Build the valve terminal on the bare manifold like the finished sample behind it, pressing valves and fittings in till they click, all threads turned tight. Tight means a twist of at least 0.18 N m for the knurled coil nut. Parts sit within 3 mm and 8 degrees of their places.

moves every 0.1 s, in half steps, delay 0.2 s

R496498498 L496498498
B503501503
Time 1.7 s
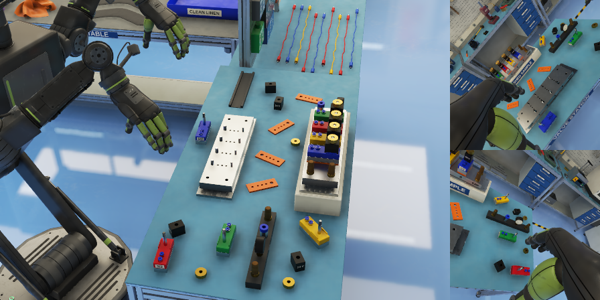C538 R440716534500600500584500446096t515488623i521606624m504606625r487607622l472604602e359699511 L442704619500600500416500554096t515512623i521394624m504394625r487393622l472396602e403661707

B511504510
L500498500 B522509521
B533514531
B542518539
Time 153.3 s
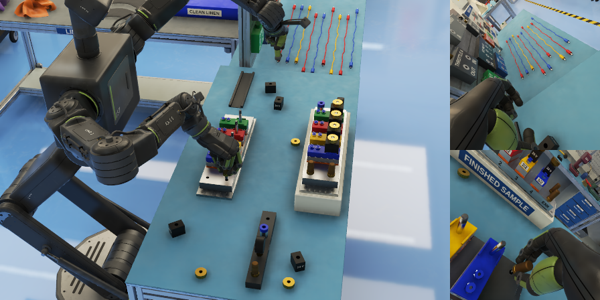C538 R485765559501600496597498477009t516534625i524559625m507559626r490543556l478541551e426704499 L531749688500600500477500403024t517480606i516426607m507456574r490460566l479461560e467688709

R497506501
R498506499
R498504499
R498502499
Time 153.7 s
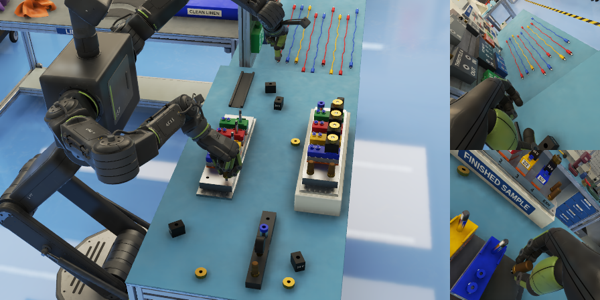C538 R485767559501600496597498477009t516534625i524559625m507559626r490543556l478541551e426704499 L531749688500600500477500403024t517480606i516426607m507456574r490460566l479461560e467688709

R498504499
R498508499
R498510499
R498510499
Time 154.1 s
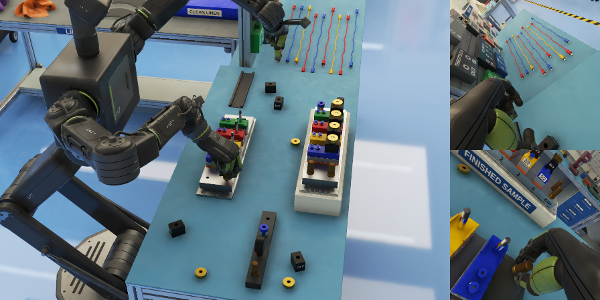C538 R485768559501600496597498477009t516534625i524559625m507559626r490543556l478541551e426705499 L531749688500600500477500403024t517480606i516426607m507456574r490460566l479461560e467688709

R498506499
R498506499t501516494
Rt501518494i498492497m499490496
R498498499500500500500t501520493i498491497m499490495
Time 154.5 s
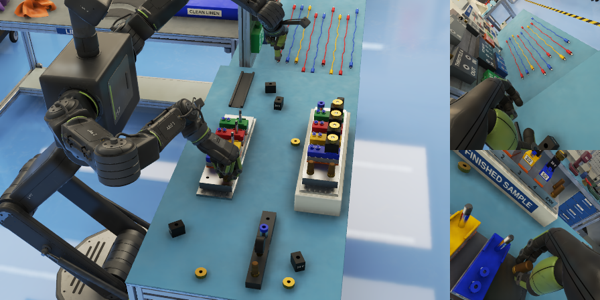C538 R485770559502600496597498477009t516534625i524558625m507558626r490543556l478541551e427706499 L531749688500600500477500403024t517480606i516426607m507456574r490460566l479461560e467688709

hold
hold
hold
hold
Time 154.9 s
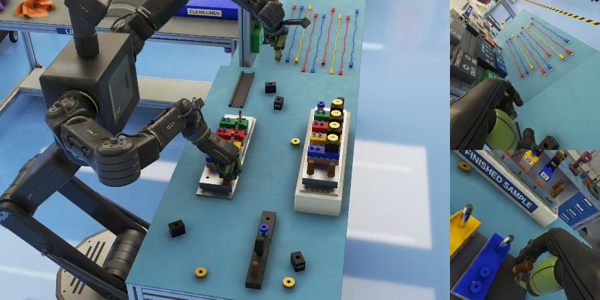C538 R485769559501600496597498477009t516534625i524558625m506558626r490543556l478541551e427706499 L531749688500600500477500403024t517480606i516426607m507456574r490460566l479461560e467688709

hold
R498512499499500502500t501515495i498494497m499492496
R498526499t501514496i499494498m500492497
R496536498t501516495i499494498m500492497
R496538498t501519494i499493498m500491497
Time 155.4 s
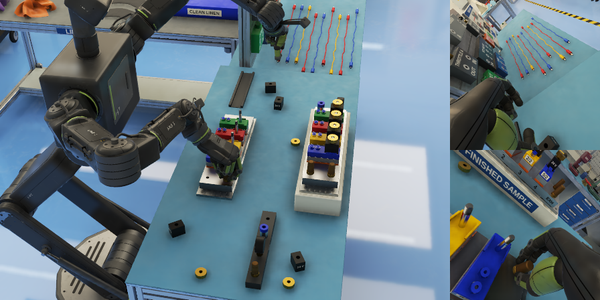C538 R485771559502600496597497477009t515533625i523558625m506557625r490543556l478541551e427707499 L531749688500600500477500403024t517480606i516426607m507456574r490460566l479461560e467688709

R496540498t502521493m499490496
hold
hold
Rt502520493i498492497
hold
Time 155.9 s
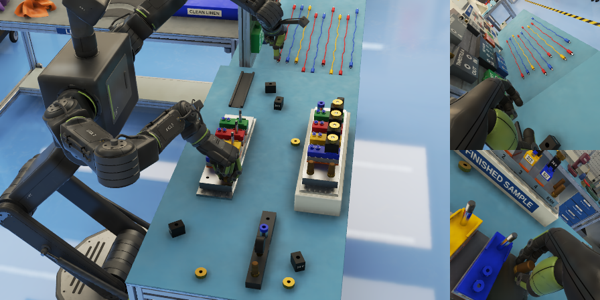C538 R485771560503600496597496477009t515534624i524558625m505558625r490543556l478541551e428708499 L530749688500600500477500403024t517480606i516426607m507456574r490460566l479461560e467688709

hold
R497526496
R497512496
R499502497
R497494496
R497492496
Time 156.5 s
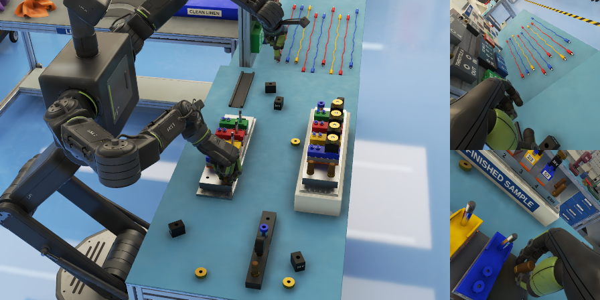C538 R485771560501600496597498477009t515534624i524558625m505557626r490543556l478541551e428707499 L531749688500600500477500403024t517480606i516426607m507456574r490460566l479461560e467688709

hold
R498494499
hold
R496498498
hold
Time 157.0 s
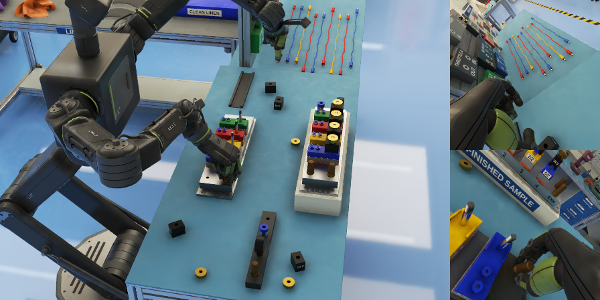C538 R485770560500600496597499477009t515534624i524558625m505557626r490543556l478541551e427707499 L531749688500600500477500403024t517480606i516426607m507456574r490460566l479461560e467688709

hold
hold
R498498499
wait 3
Rt501519493
Rt500509498i499496499m500495498
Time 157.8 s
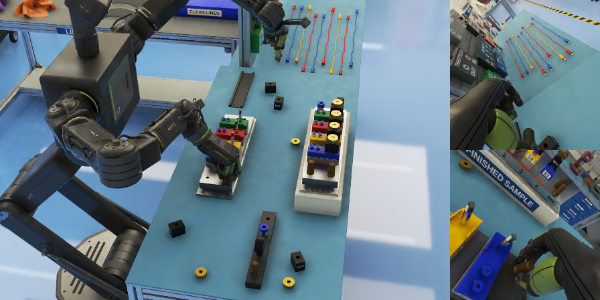C538 R485770560501600496597498477010t515533625i524559625m505558626r490543556l478541551e427707499 L531749688500600500477500403024t517480606i516426607m507456574r490460566l479461560e467688709

Rt500499500i500501500m500501500
Rt500498500i500502500m500503500
Rt500496500i500504500m500505500
Rt500492500i500509500m500511500r500498502l500499501
Ri500510500m501509500r500499504l500499503
Rt500496500i500505500m501505500r500498507l501498506
Rm501501499l500500504
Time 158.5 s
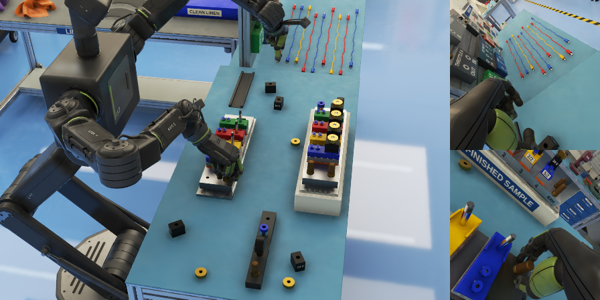C538 R485770559501600496597498477026t515526625i524567625m505567626r490542557l478541552e427707499 L531749688500600500477500403024t517480606i516426607m507456574r490460566l479461560e467688709

Rr500500504l500500502
Rr500500502l500500502
Rr500500502
R498496499r500500502
R498494499r500500502l501500502
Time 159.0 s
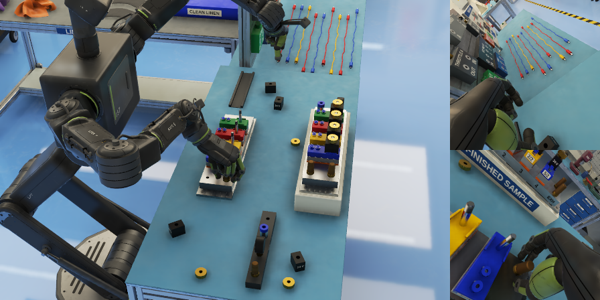C538 R484770559501600496597498477028t515525625i524568625m506568625r490541564l478540557e427707499 L531749688500600500477500403024t517480606i516426607m507456574r490460566l479461560e467688709

hold
R498498499r500499501
Rt500499500i500501500m500501500
R498482499t500497500i500503500m500503500l500499501
R498456499
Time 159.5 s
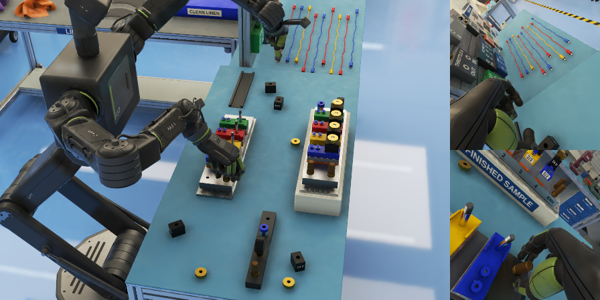C538 R485770559501600496597498477028t515525625i524568625m506568625r490541566l479540559e427707499 L531749688500600500477500403024t517480606i516426607m507456574r490460566l479461560e467688709

R498450499
R499464497500498500500
R503472472500492500500
R510472434502484501500
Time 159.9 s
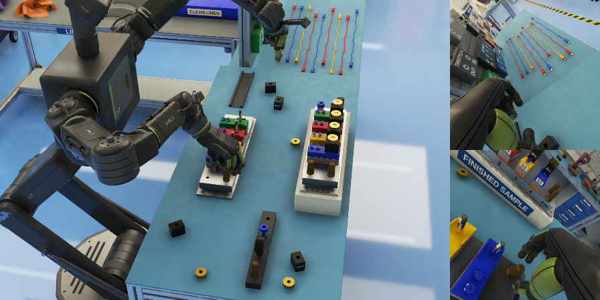C538 R485762559501600496597498477033t515523625i524571625m506571625r490540566l478539560e425704498 L531749688500600500477500403024t517480606i516426607m507456574r490460566l479461560e467688709

R516474405502478501500e412520452
R517476388503474499500e410524460
R519480385503472499500e419526469
R520482383500470500500
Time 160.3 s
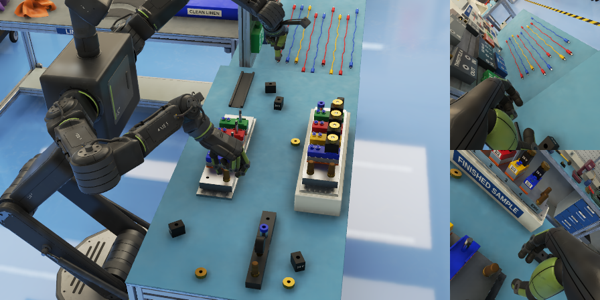C538 R487757544500600497599500490034t515522625i524571625m506571625r490540566l478539560e408707490 L531749688500600500477500403024t517480606i516426607m507456574r490460566l479461560e467688709

R519484385500470500500
R519486385500472500500
R520490383500472500500
R520494383498470499500
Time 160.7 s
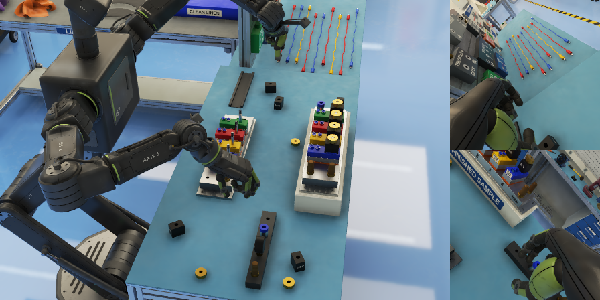C538 R492754518500600499599500512034t515522625i524571625m506571625r490540566l478539560e398713486 L531749688500600500477500403024t517480606i516426607m507456574r490460566l479461560e467688709

R521500385499470497500
R520508387500472500500e537504507
R517518399500476500500e547502510
R512526421498480499500e548506511
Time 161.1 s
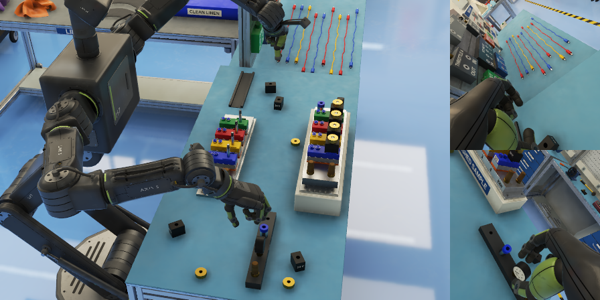C538 R497754493500600500594500533034t515522625i524571625m506571625r490540566l478539560e402715487 L531749687500600500477500403024t517480606i516426607m507456574r490460566l479461560e467688709

R508530448498486499500e535510511
R503524477
R499512493
hold
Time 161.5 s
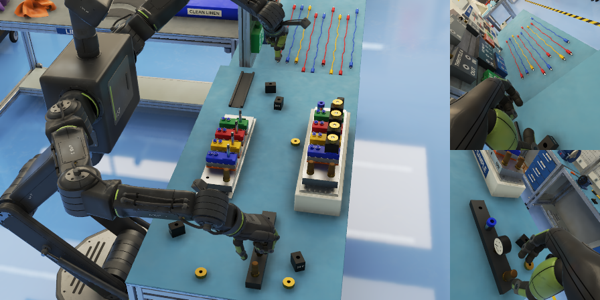C538 R499760478500600501589500545034t515522625i524571625m506571625r490540566l478539560e409716488 L531749687500600500477500403024t517480606i516426607m507456574r490460566l479461560e467688709

hold
hold
hold
hold
R498496504
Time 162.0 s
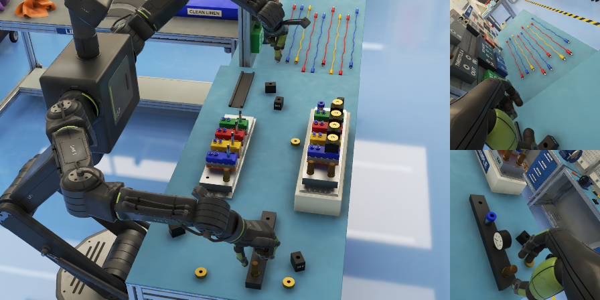C538 R499761477500600501589500545034t515522625i524571625m506571625r490540566l478539560e409717488 L531749687500600500477500403024t517480606i516426607m507456574r490460566l479461560e467688709

R500496504
hold
hold
R496502503
R496518504
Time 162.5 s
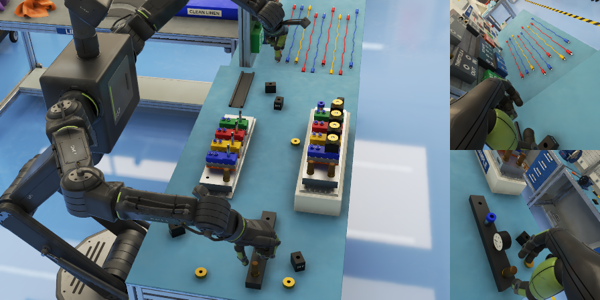C538 R500761477500600500589500545034t515522625i524571625m506571625r490540566l478539560e409717488 L531749687500600500477500403024t517480606i516426607m507456574r490460566l479461560e467688709

R495538506t500507500i500495500m500496500
R496548507
R497546505m500496500
R496528503t500505500i500495500m500495500
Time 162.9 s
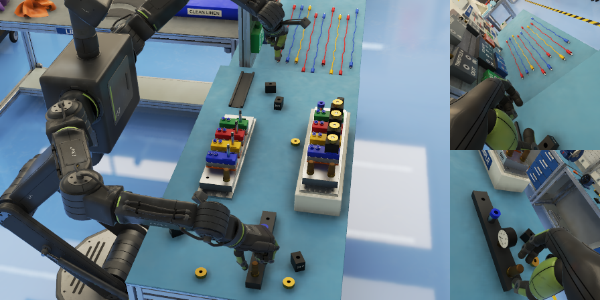C538 R499768478500600500589500545026t515527625i524567625m506568625r490540566l478539560e408719488 L531749687500600500477500403024t517480606i516426607m507456574r490460566l479461560e467688709

Rt500505500i500495500
R499496502i500495500m500495500
Rt500505500i500495500m500495500
Rt500505500i500495500m500495500
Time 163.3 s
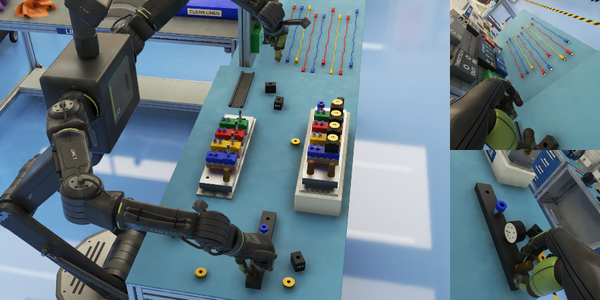C538 R499772478500600500589500545015t515533625i524562625m506563625r490540566l478539560e408721488 L531749687500600500477500403024t517480606i516426607m507456574r490460566l479461560e467688709

Rt500501500i500495500m500498500
Rt500503499i499499500
Rt501510496i499497498m500496498r500500499l501501499
Rt502518494i498495498m500493497r500500497l501500497
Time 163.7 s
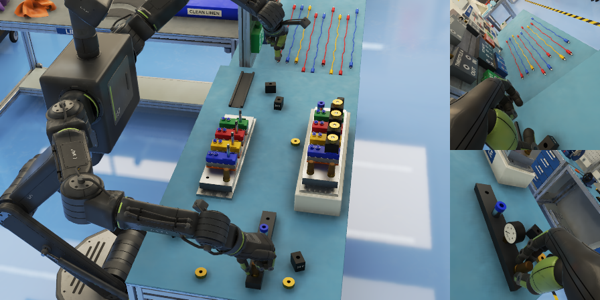C538 R499772478500600500589500545012t515533625i524558626m506561626r490540566l478539560e408721488 L531749687500600500477500403024t517480606i516426607m507456574r490460566l479461560e467688709

Rt501515495i499494498m500494497
R499494502t501513496m500493497r500500497l501500497
R499480502r500500497l501500497
R499462502
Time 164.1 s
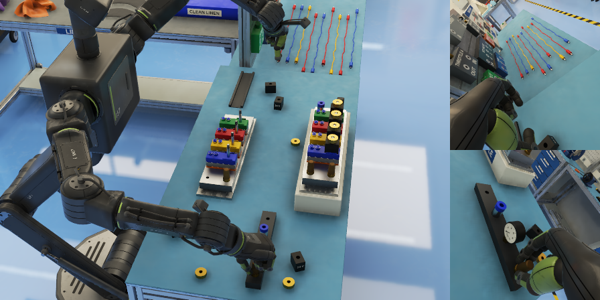C538 R499772478500600500589500545009t515536624i524559626m506561625r490540563l479539557e408721488 L531749687500600500477500403024t517480606i516426607m507456574r490460566l479461560e467688709

R496450503498498499500r500500497l500500498
R496442509498496499500r500500497l500500498
R492434521500488500500e503474504
R488430534500478500500r500501497l500501498
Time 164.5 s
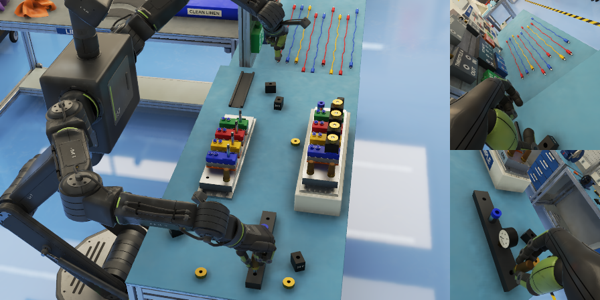C538 R499763479500600500589500546009t515535624i524559625m507561625r490540560l479539554e408718488 L531749687500600500477500403024t517480606i516426607m507456574r490460566l479461560e467688709

R483436552500466500500
R478450567500458500500
R475466577500452500500t501514496i499493498r500501499l500501499
R473478582500448500500t501515494i498493497m499492496
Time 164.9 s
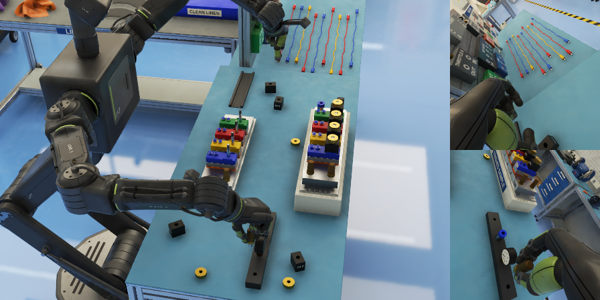C538 R495750489500600500576500566009t515535624i524559625m507561625r490541557l479540552e408714488 L531749687500600500477500403024t517480606i516426607m507456574r490460566l479461560e467688709

R472490584499444502500t501517494i498492497m499491496r500501499l500501499e515496505
R471496586500444500500t501518494i498492497m499490496r499501499l500501499e515494505
R471502586502444501500t502518494r499502499e519496507
R471506586502444501500
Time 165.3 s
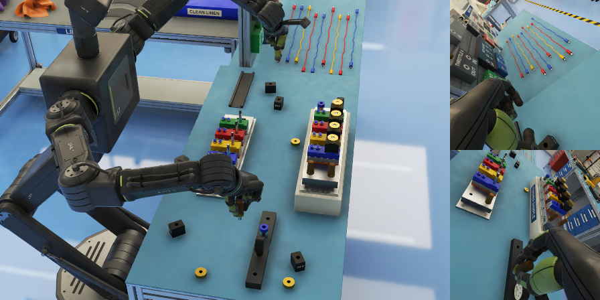C538 R490747507501600499543500590009t515536624i523558625m506561625r490542556l478541551e410713489 L531749687500600500477500403024t517480606i516426607m507456574r490460566l479461560e467688709

R471512586500444500500
R472516584500444500500t501516494m500491496
R472518584500446500500t501512496i499494498m500493497
R472520584500446500500e539502517
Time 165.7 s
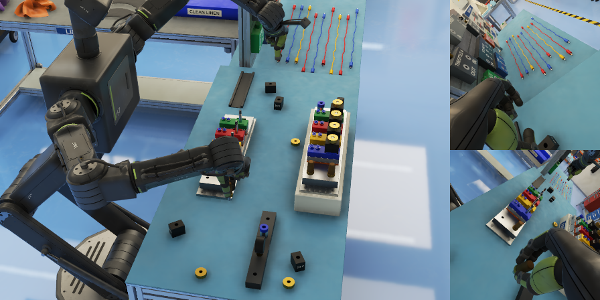C538 R484750526501600500501500600009t515536624i524559625m506561625r490543556l478542551e415714491 L531749688500600500477500403024t517480606i516426607m507456574r490460566l479461560e467688709

R472522584502446501500e539498519
R472524584502446501500
R472528584500446500500
R472530580500446500500
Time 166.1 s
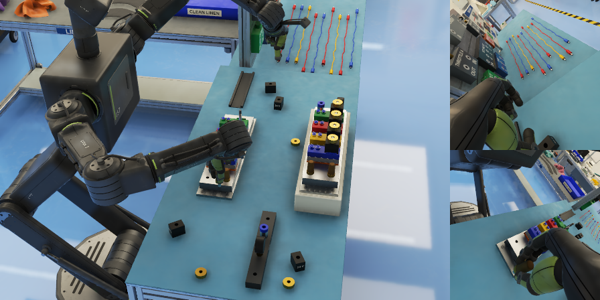C538 R478755544500600500460500592009t515536624i524559625m506561625r490543556l478542551e423714495 L531749688500600500477500403024t517480606i516426607m507456574r490460566l479461560e467687709

R473530573500452500500
R477530565500458500500
R485520539500474500500t501513496e526506520
R493508514t501512496e513496511
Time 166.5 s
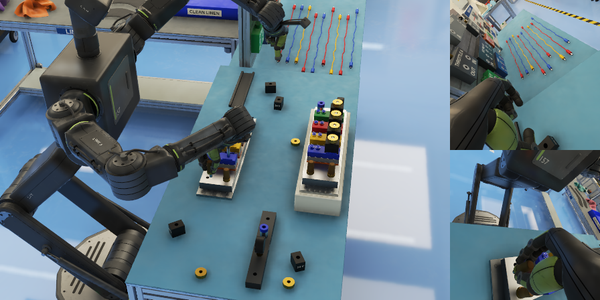C538 R473762560500600500430500571009t515536624i524559625m506561625r490543556l478542551e434717502 L531749688500600500477500403024t517480606i516426607m507456574r490460566l479461560e467688709

R497502501
hold
R498498499
hold
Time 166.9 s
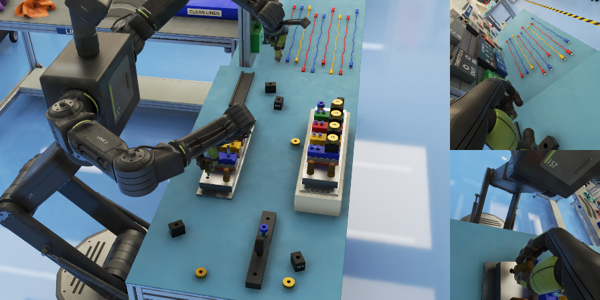C538 R472764562500600500427500568009t515536624i524558625m506561625r490543556l478542551e435717503 L531749688500600500477500403024t517480606i516426607m507456574r490460566l479461560e467688709

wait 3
R497500496
hold
R498498499500498500500
hold
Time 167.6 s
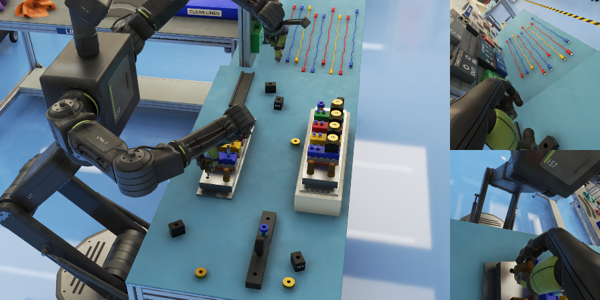C538 R472764562500600500427500568009t515536624i524558625m506561625r490543556l478542551e435717503 L531749688500600500477500403024t517480606i516426607m507456574r490460566l479461560e467688709

hold
R496500500
R493504501504500502500
R493506501
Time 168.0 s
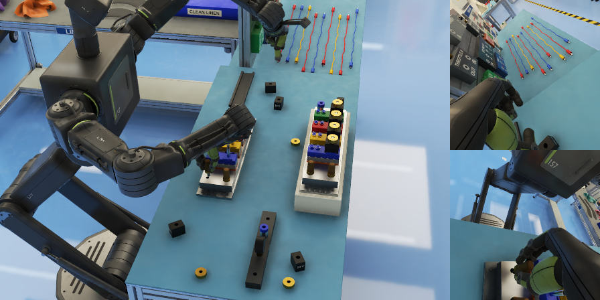C538 R472764562500600500427500568009t515536624i524558625m506561625r490543556l478542551e435717503 L531749688500600500477500403024t517480606i516426607m507456574r490460566l479461560e467688709

R497506501
R497504501
R497504501
R498504499
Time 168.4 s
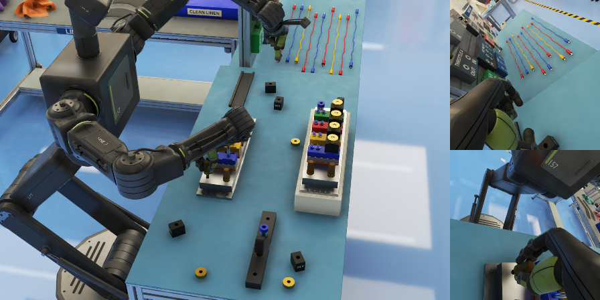C538 R472766562499600502427498568009t515536624i524558625m506561625r490543556l478542551e435718502 L531749688500600500477500403024t517480606i516426607m507456574r490460566l479461560e467688709

R498506499
R498506499
R497504501
R497504501
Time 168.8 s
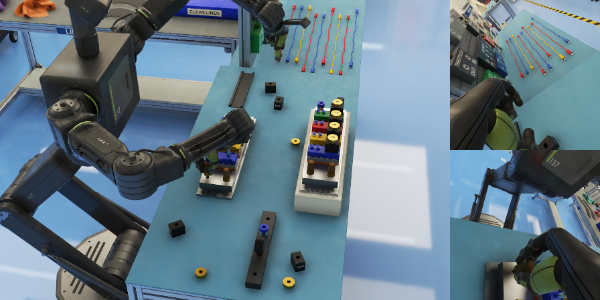C538 R472767562499600502427498568009t515536624i524558625m506561625r490543556l478542551e435719502 L531749688500600500477500403024t517480606i516426607m507456574r490460566l479461560e467688709

R498508499
R498510499
R497510501
R497506501
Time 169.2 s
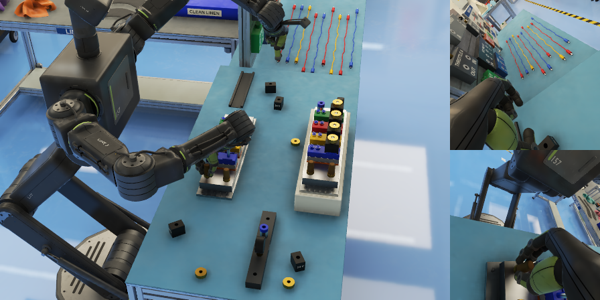C538 R471769562499600502426498568009t515536624i524558625m506561625r490543556l478542551e435720502 L531749688500600500477500403024t517480606i516426607m507456574r490460566l479461560e467688709

Rt500514495m500492496
Rt500516495i499493498m500491496
Rt501518494
hold
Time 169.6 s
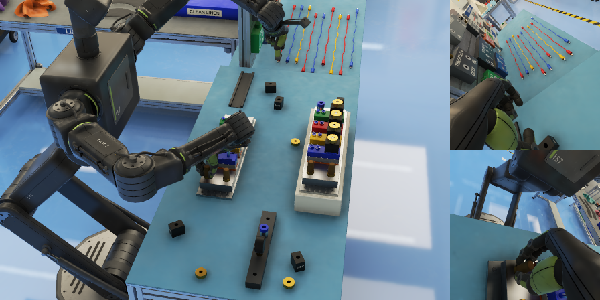C538 R471770562499600502426498568009t515535624i524558625m506561625r490543556l478542551e435720502 L531749688500600500477500403024t517480606i516426607m507456574r490460566l479461560e467688709

R498510499m499490496
R498520499
R498530499
R498536499
